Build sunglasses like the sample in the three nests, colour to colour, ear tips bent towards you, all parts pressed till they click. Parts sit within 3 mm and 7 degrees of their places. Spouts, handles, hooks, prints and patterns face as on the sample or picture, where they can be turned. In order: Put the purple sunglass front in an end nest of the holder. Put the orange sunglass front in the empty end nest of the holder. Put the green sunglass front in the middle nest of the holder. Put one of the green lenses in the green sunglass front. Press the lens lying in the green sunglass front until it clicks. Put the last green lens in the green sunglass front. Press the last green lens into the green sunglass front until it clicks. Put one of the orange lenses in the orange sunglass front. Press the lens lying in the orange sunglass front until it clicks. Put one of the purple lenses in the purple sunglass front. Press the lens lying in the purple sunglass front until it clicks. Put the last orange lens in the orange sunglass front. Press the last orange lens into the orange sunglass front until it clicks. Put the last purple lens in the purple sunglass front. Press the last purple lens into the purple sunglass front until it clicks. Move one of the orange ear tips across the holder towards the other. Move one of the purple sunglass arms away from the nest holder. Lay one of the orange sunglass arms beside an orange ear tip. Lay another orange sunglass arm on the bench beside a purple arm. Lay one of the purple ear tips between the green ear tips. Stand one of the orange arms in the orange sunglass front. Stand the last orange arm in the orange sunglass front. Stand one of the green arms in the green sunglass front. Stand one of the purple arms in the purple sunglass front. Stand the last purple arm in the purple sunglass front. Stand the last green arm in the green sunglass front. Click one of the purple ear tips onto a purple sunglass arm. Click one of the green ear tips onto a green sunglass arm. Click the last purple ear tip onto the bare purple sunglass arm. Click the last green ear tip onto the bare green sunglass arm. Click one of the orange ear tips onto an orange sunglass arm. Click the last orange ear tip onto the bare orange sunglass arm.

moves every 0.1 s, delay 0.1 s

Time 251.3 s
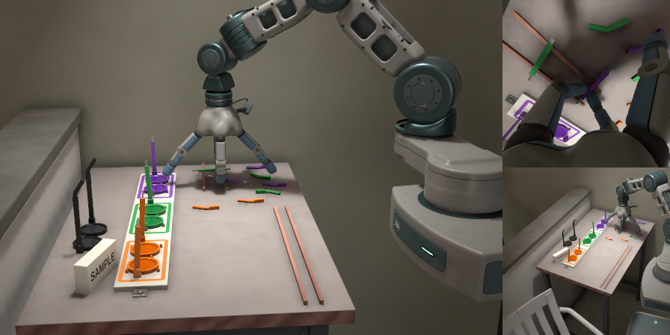C518 R485617597499600500509500400006t500488658i617500644m500513657r383500644e544514571

R514497449500500504500e523484478
R516499441499500505500e523480475
R517500436499500505500e522482474
R517500437499500505500e521485475
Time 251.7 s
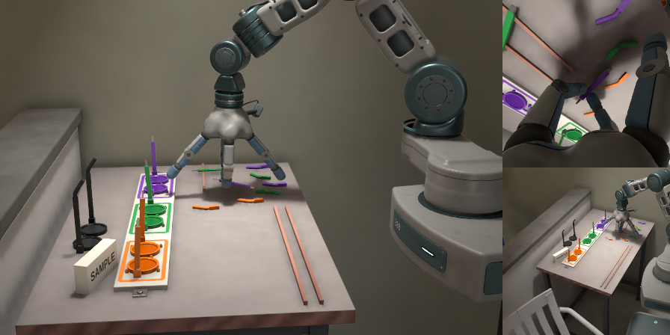C518 R491616575493600500509500400006t500488658i617500644m500513657r384500645e554507561

R516500442499500505500
R513502449499500504500
R509507465499500502500
R506512481499500501500
